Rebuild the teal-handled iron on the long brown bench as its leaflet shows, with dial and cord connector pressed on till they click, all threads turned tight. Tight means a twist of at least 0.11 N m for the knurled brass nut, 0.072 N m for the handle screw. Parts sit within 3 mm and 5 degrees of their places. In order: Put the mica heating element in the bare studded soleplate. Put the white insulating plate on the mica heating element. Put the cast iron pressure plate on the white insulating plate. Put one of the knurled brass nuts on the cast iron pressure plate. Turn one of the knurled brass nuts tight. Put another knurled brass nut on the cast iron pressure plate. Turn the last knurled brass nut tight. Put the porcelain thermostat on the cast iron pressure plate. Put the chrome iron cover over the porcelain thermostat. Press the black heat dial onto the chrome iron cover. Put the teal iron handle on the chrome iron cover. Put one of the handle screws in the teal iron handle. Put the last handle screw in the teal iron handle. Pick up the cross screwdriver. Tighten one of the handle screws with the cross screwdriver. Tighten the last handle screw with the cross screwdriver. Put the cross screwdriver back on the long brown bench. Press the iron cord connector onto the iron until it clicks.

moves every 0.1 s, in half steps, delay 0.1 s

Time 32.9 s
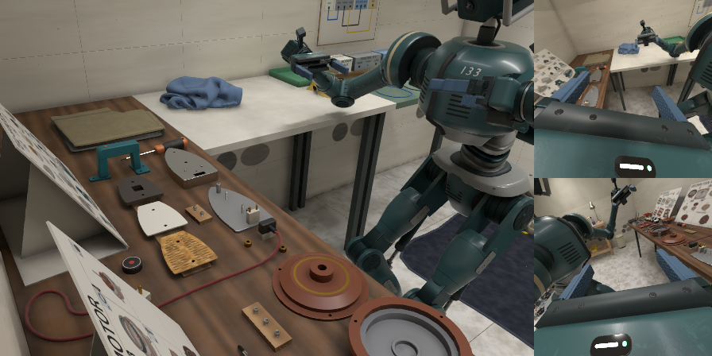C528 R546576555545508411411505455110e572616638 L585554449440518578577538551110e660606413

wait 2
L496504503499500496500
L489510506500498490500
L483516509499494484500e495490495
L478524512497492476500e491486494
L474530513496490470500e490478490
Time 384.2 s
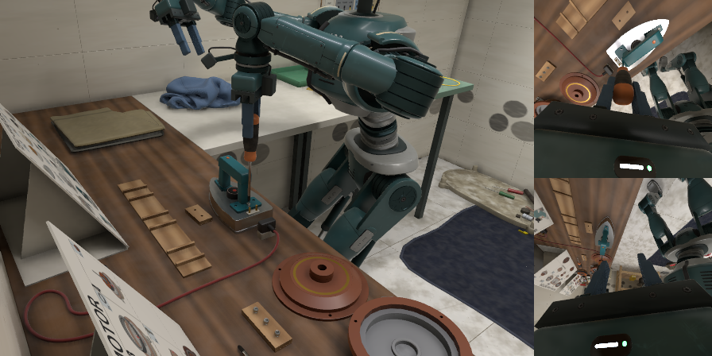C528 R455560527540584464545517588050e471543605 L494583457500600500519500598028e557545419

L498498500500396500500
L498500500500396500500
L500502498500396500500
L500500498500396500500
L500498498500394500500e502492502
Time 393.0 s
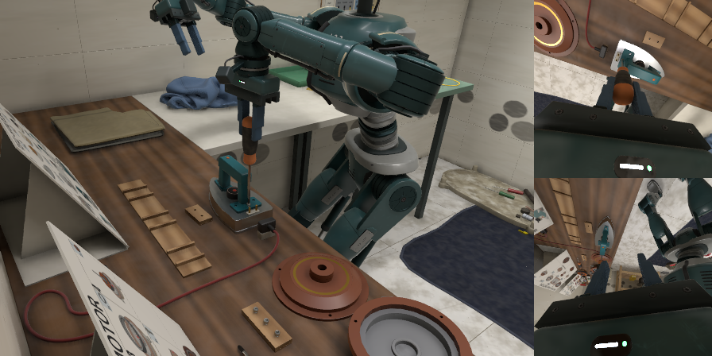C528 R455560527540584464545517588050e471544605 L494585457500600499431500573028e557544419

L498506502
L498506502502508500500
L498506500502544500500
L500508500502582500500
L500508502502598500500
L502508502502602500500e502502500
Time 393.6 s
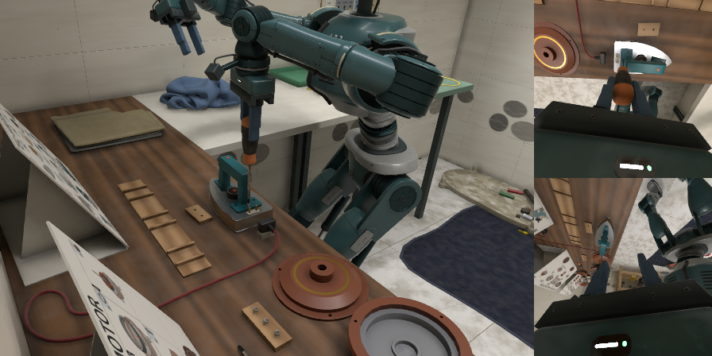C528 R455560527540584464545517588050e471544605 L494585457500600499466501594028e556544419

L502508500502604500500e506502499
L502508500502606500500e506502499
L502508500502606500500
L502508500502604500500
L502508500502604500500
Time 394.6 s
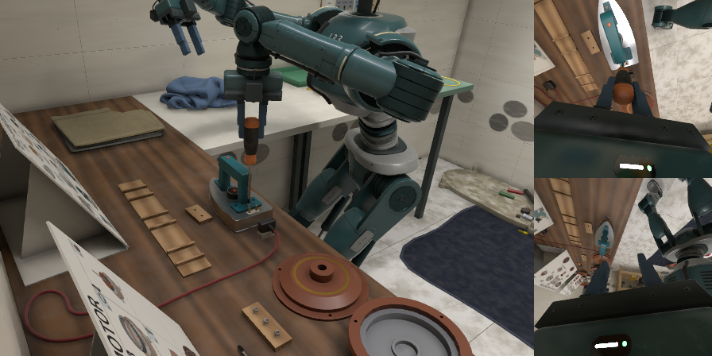C528 R455560527540584463545517588050e471543605 L494585457499600500600501498028e557546418

L500508498500604498500
L498508498500604498500
L498508498500604498500
L500506498500598500500e502500500
L500498498500562500500
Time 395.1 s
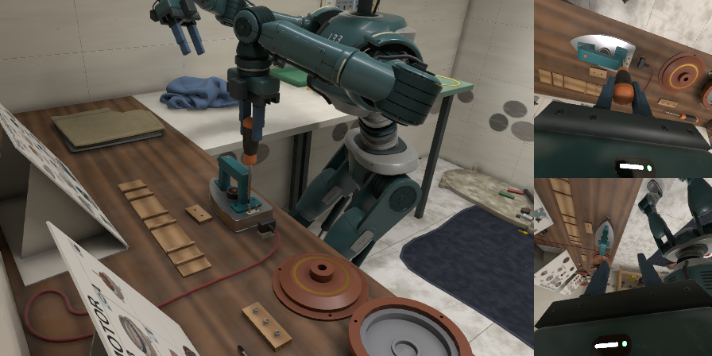C528 R455560527540584463545517588050e471543605 L494585457500600499563500422028e556547418

L500490498500516500500
L500488498500460500500
L502492500500418500500
L502498502500400500500
L500500502502396500500e502492502
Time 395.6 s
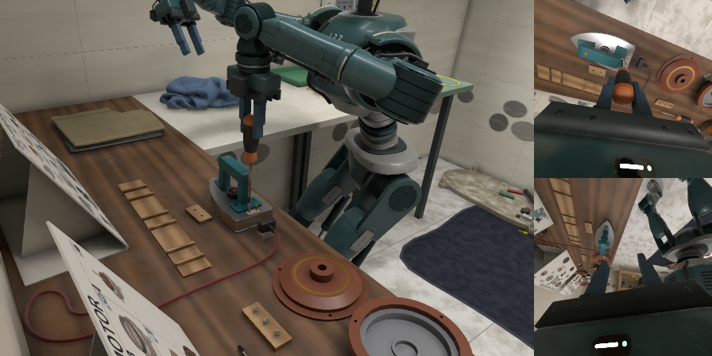C528 R455560527540584464545517588050e471543605 L494583456500600500573500432028e557547418

L500500502502396500500
L500500502500396500500
L500500502500396500500
L498500502500396500500
L498500502500394500500
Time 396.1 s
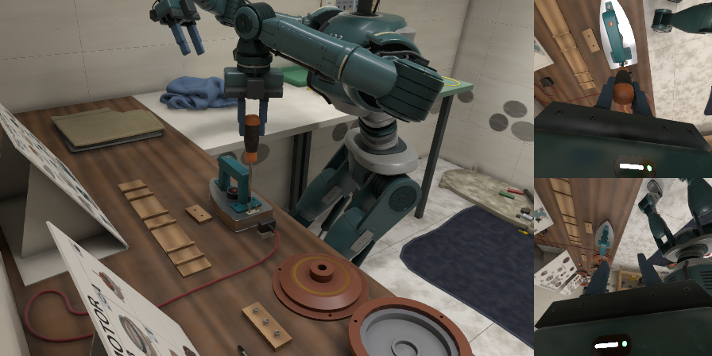C528 R455560527540584464545517588050e471543605 L494583457500600500597500523028e557546418

L498500500500396500500e502490502
L500500500500396500500
L498498500500396500500
L498500500500396500500
L498500500500394500500
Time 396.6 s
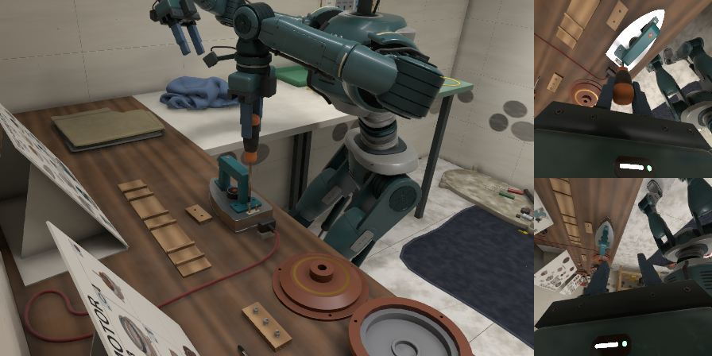C528 R455560527540584464545517588050e471543605 L494583457500600500536500593028e557545419

L498500500500394500500e502490502
L498498500500396500500
L500498500500396500500
L500500500500396500500
L500500498500396500500
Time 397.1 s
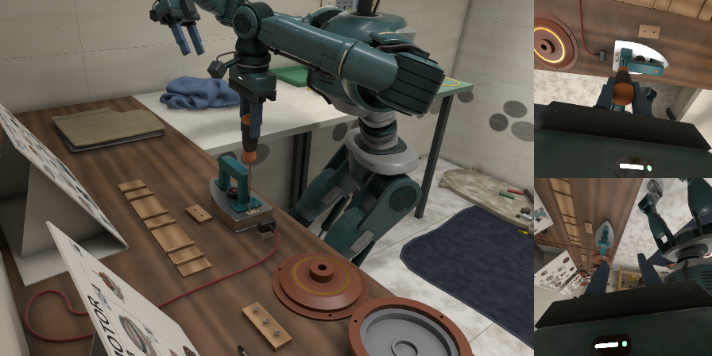C528 R455560527540584464545517588050e471543605 L494583457500600500442500581028e557543419

L500500498500396500500
L500500498500394500500e502492502
L500500498500396500500
L500498498500396500500
L500502498500402500500
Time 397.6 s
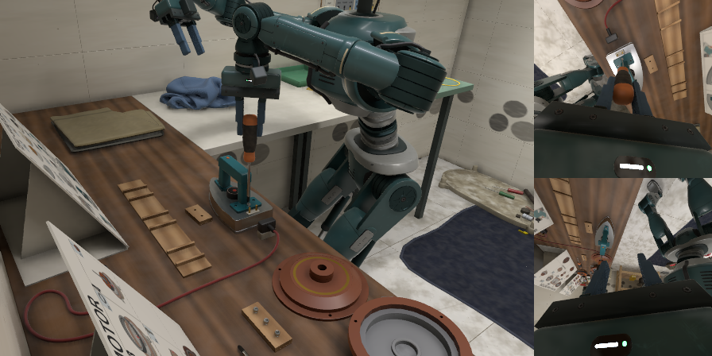C528 R455560527540584464545517588050e471543605 L493583456499600500400499497028e557543419

L500510500500438500500
L500516500500486500500
L500512500500542500500
L498506500500586500500e502498500
L498508500500606500500
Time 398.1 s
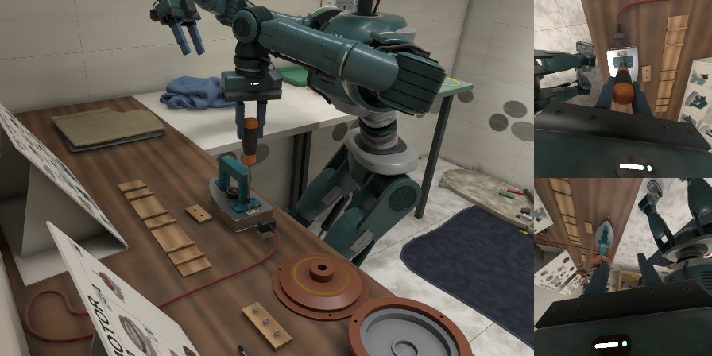C528 R455560527540584463545517588050e471543605 L494585456500600500404500473028e557543419

L500508502500610500500
L500508502500610500500
L500506500500604500500
L500506500502566500500
hold
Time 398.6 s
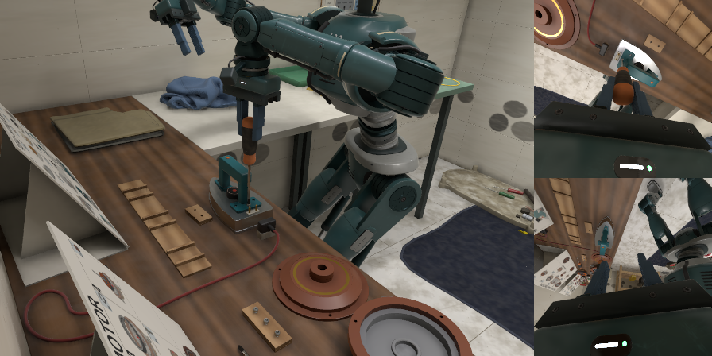C528 R455560527540584464545517588050e471543605 L493585457500600499428500570028e557544419

hold
hold
L500508500
L500508500500508500500
L500508500500544500500e504498499
L500508500500584500500e504500499
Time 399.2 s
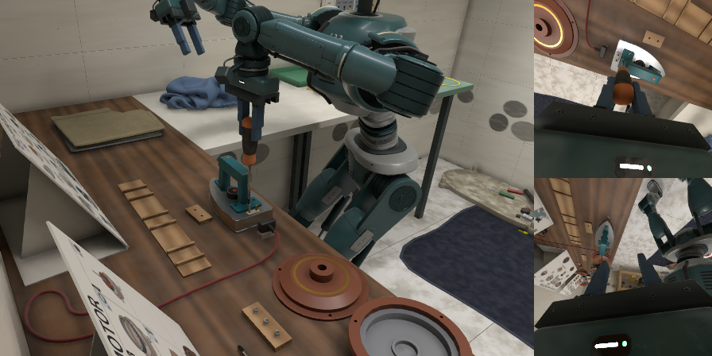C528 R455560527540584463545517588050e471543605 L494585457500600499436500577028e557544419

L502508500500602500500e504504499
L502508500500604500500e502504500
L502508500500604500500
L502508500500606500500
L502508500500606500500
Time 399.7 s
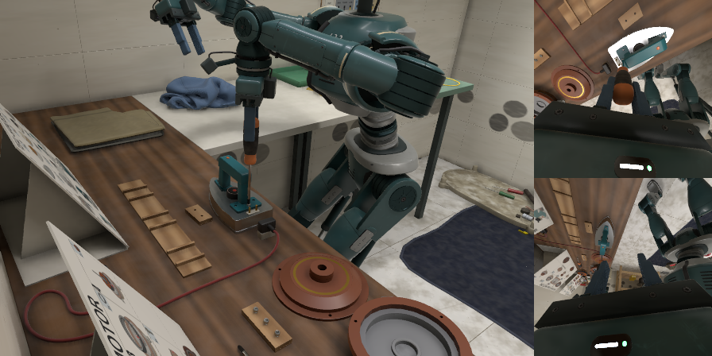C528 R455560527540584463545517588050e471543605 L494585457499600499522501597028e557544419

L502508500500606498500
L500508498500606498500
L502508498502606498500e504500499
L502508498502606500500
L502508498500606500500
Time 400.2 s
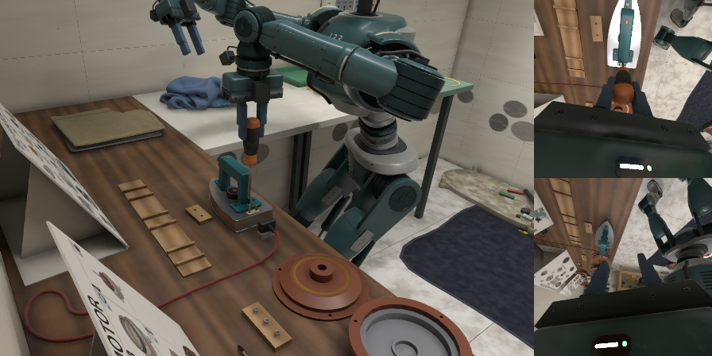C528 R455560527540584464545517588050e471543605 L494585457499600500593501537028e557546418

L500508498500606498500
L500508498500606498500
L500508498500606500500
L502508498500606500500e504502499
L500508498500604500500e504500499
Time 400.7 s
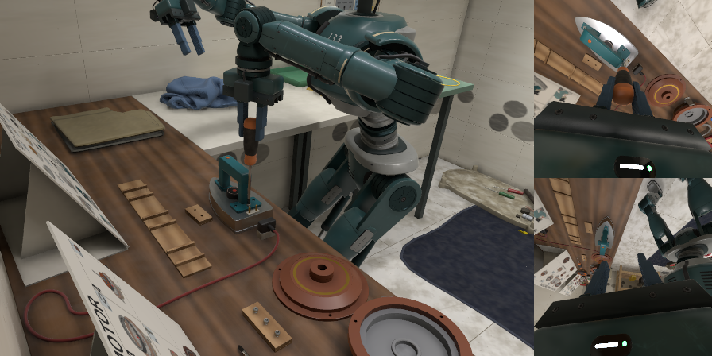C528 R455560527540584463545517588050e471543605 L494585456499600500583501444028e557547418

L500506498500598498500
L500498498500564498500
L500490498500518500500
L502490500500462500500
L502494502500418500500
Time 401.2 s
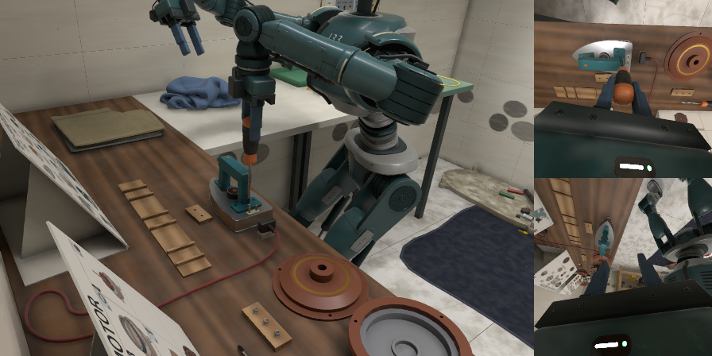C528 R455560527540584464545517588050e471543605 L494584456499600500541500409028e557547418

L500498502500400500500e500492502
L500500502500396500500
L500498502500396500500
L500500502500394500500
L500500502500394500500
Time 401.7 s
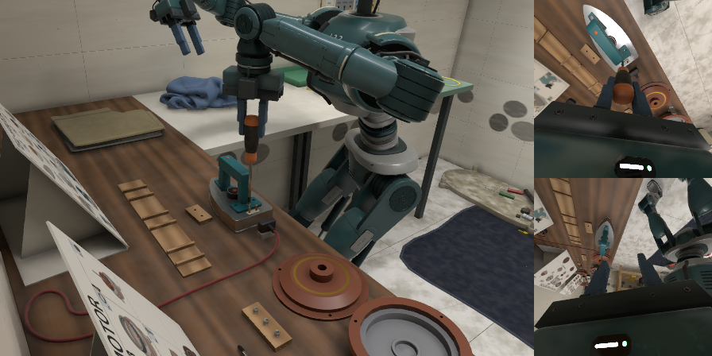C528 R455560527540584464545517588050e471543605 L494584456500600500599500483028e557546418

L500500502500396500500e500490502
L498500502502396500500
L498498500500396502500
L498500500500394502500
L498500500500394500500
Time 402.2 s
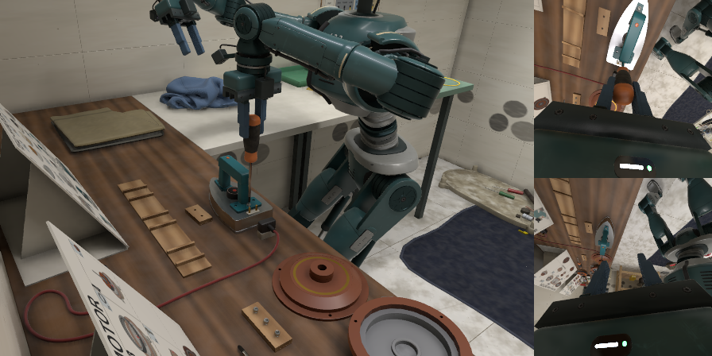C528 R455560527540584464545517588050e471543605 L494584457500600500576500566028e557545419

L498500500500394500500e500490502
L498500500500396500500
L500498500500396500500
L500500500500396500500
L498500500500396500500
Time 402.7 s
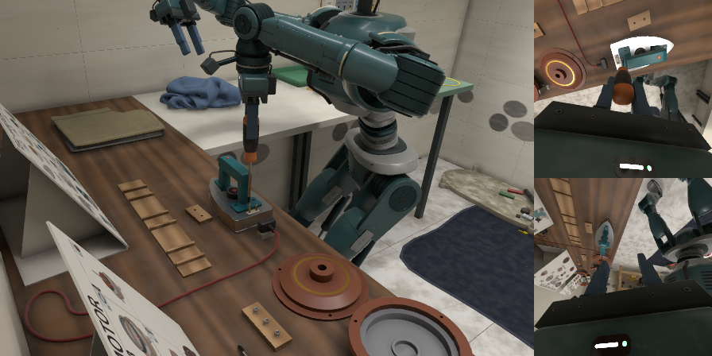C528 R455560527540584464545517588050e471543605 L494584457500600500477500597028e557544419

L498500498500396500500e502490502
L500498498500394500500
L500498498500394500500
L500500498500396500500
L500500498500396500500
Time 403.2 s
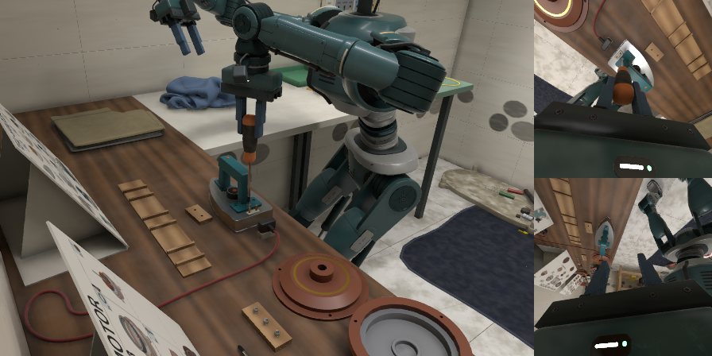C528 R455560527540584464545517588050e471543605 L494584457500600500406500535028e557543419

L500500500500396500500
L500502500500402500500e502492502
L500510500500440500500
L500514500500486500500
L500512500500542500500
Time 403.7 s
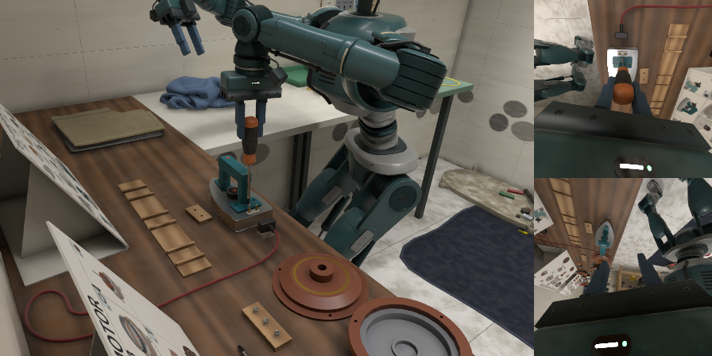C528 R455560527540584464545517588050e471543605 L494585456500600500407500462028e558542419

L500508500500586500500
L500508500500606500500
L500508500500610500500e502502500
L500508500500610500500
L500508500500604500500
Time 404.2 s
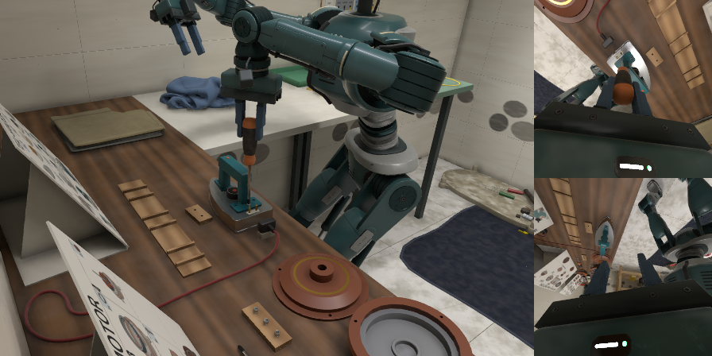C528 R455560527540584464545517588050e471543605 L494585457500600499409500542028e557543419

L500508500502564500500
L500508500502524500500
hold
hold
L500508500500544500500
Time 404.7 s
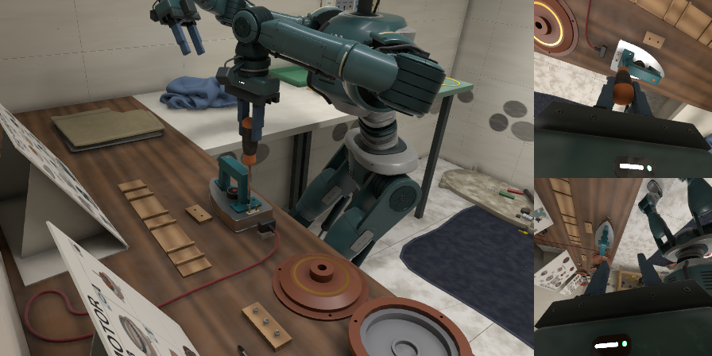C528 R455560527540584464545517588050e471543605 L494585457500600500431500573028e557543419

L500508502500588500500
L502508500500604500500
L502508500502604500500e504502499
L502508500502606500500e504502499
L502508500500606500500e502504500
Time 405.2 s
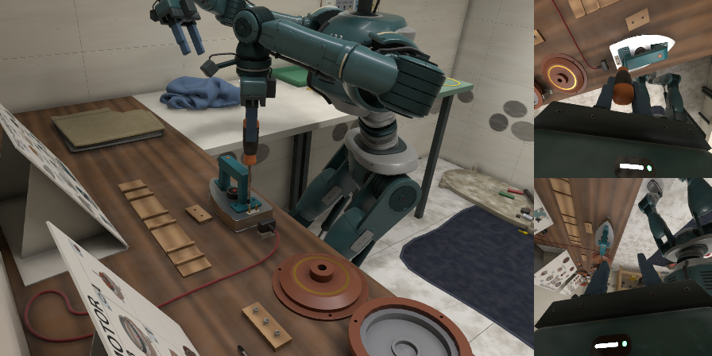C528 R455560527540584464545517588050e471543605 L494585457499600500503500600028e557544419

L502508500500606498500e504506497
L502508500500606498500e504506497
L502508500500606498500e502506498
L502508498500606498500e504506497
L502508498500606498500e502508498
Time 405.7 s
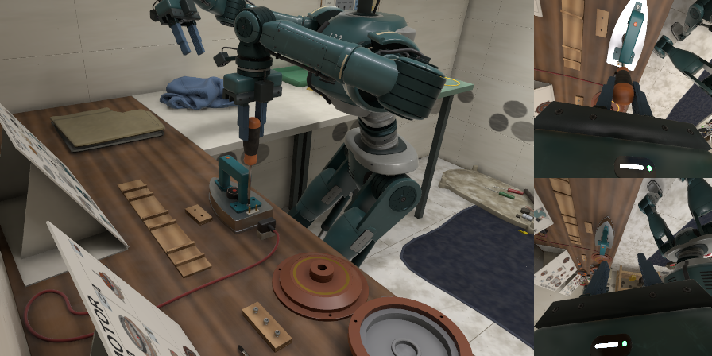C528 R455560527540584463545517588050e471543605 L494585457499600499584501554028e557545418

L502508498500606498500e502508498
L502508498500606498500e500502500
L502508498500606498500
L502508498500606498500
L499508496500606498500
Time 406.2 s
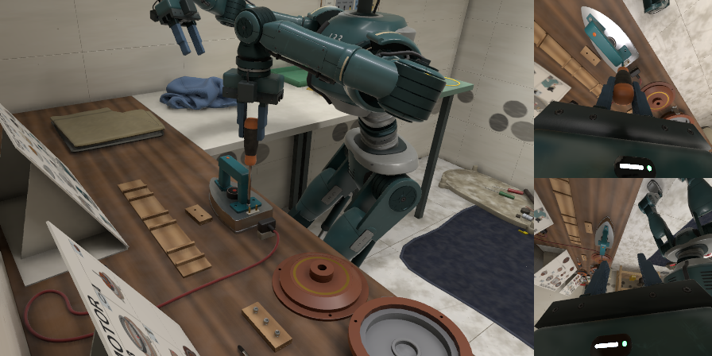C528 R455560527540584463545517588050e471543605 L494585457499600500592501461028e558546418

L499508496500606498500
L500506498500598498500
L500498498500562500500e502498500
L502490498500518500500
L502488500500462500500
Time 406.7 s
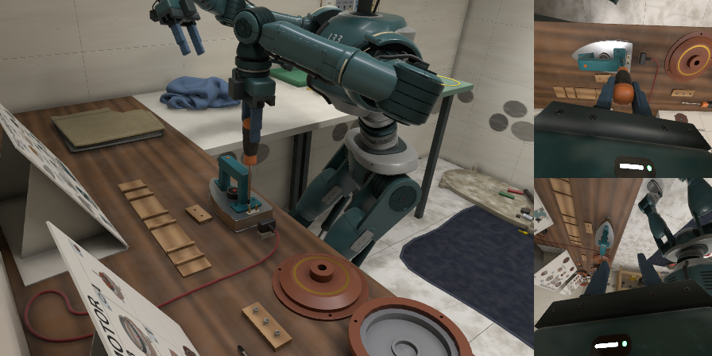C528 R455560527540584464545517588050e471543605 L494585456499600500541500409028e557547418

L500492502500418500500
L500498502500400500500
L500500500500396500500e502492502
L500500502500396500500
L500498502500396500500
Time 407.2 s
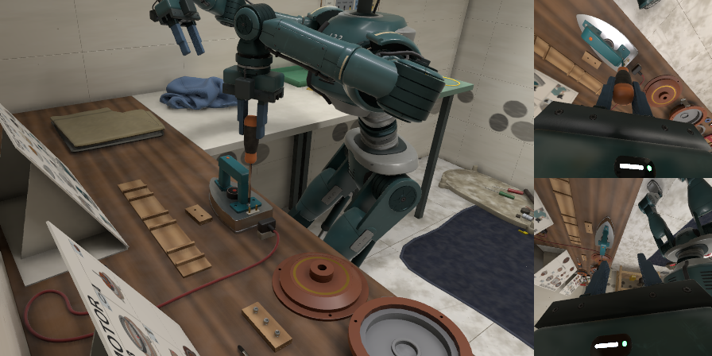C528 R455560527540584464545517588050e471543605 L494584456499600500594500465028e557546418

L500500502502396500500
L500500502502396500500e500492502
L500500502500394500500
L498498500498396500500
L498500500500396500500
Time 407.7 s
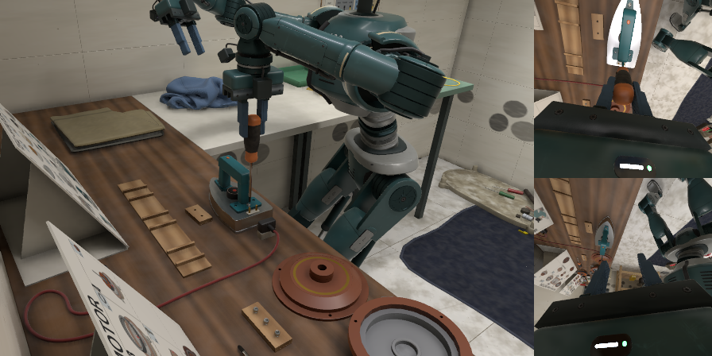C528 R455560527540584464545517588050e471543605 L494584457500600500581500559028e557544419

L498500500500396502500
L498500500500396502500e502494502
L498500500500396500500
L498498500500396500500
L500500500500396500500
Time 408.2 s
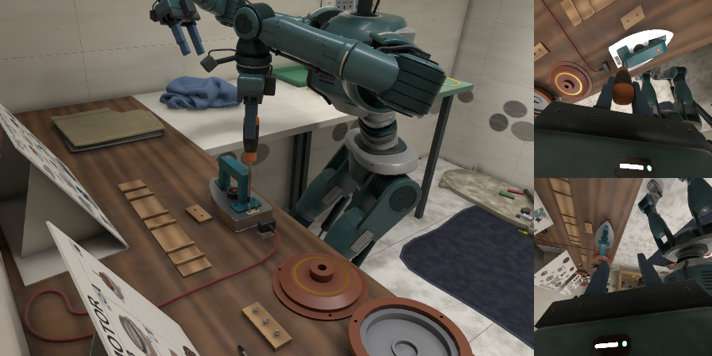C528 R455560527540584464545517588050e471544605 L494584457499600500497500600028e557544419

L500500500500396500500e502490502
L498500498500394500500
L498498498500396500500
L500500498502396500500
L500500498502396500500
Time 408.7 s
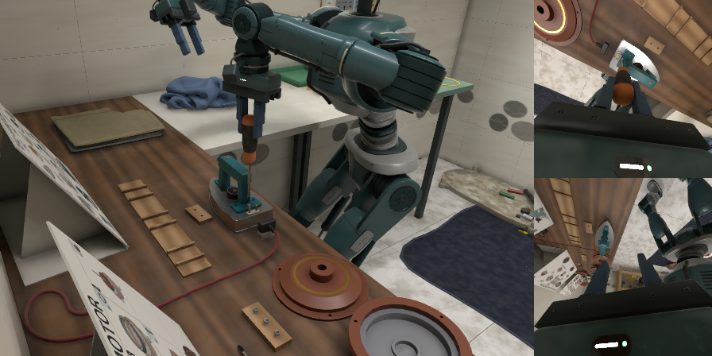C528 R455560527540584464545517588050e471543605 L493584457500600500415500553028e557542419

L500500500500394500500e500492502
L500500500500396500500
L502500498500404500500
L502508498500438500500
L500516500500486500500
